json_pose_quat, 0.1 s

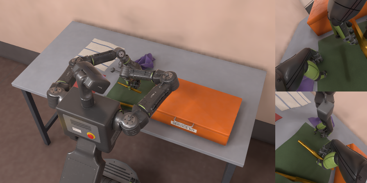R 457 -18 70, -13 0 -99, 99 -3 -13, 10, tips 16 34 125, 22 60 127, 5 58 125, -13 56 121, -27 53 109. L 592 20 17, -7 2 -100, -34 94 5, 36, tips 15 -21 125, 21 -72 125, 4 -72 126, -12 -72 121, -28 -75 109. Base. Camera -780 -661 1562, 61 29 -74, 41 -91 -2
{"right": {"position": [0.457, -0.018, 0.070], "rotation": [0.044, -0.714, -0.697, 0.047], "gripper": 0.010, "thumb": [0.016, 0.034, 0.125], "index": [0.022, 0.060, 0.127], "middle": [0.005, 0.058, 0.125], "ring": [-0.013, 0.056, 0.121], "little": [-0.027, 0.053, 0.109]}, "left": {"position": [0.592, 0.020, 0.017], "rotation": [0.032, 0.173, -0.984, -0.018], "gripper": 0.036, "thumb": [0.015, -0.021, 0.125], "index": [0.021, -0.072, 0.125], "middle": [0.004, -0.072, 0.126], "ring": [-0.012, -0.072, 0.121], "little": [-0.028, -0.075, 0.109]}, "base": [0.000, 0.000, 0.000]}

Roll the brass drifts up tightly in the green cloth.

{"right": {"position": [0.436, -0.016, 0.073], "rotation": [0.058, -0.698, -0.711, 0.063], "gripper": 0.000, "thumb": [0.018, 0.056, 0.116], "index": [0.020, 0.043, 0.121], "middle": [0.005, 0.052, 0.122], "ring": [-0.012, 0.054, 0.120]}, "left": {"position": [0.592, 0.020, 0.016], "rotation": [0.032, 0.173, -0.984, -0.019], "thumb": [0.015, -0.021, 0.124], "index": [0.021, -0.071, 0.125], "middle": [0.004, -0.073, 0.126]}}
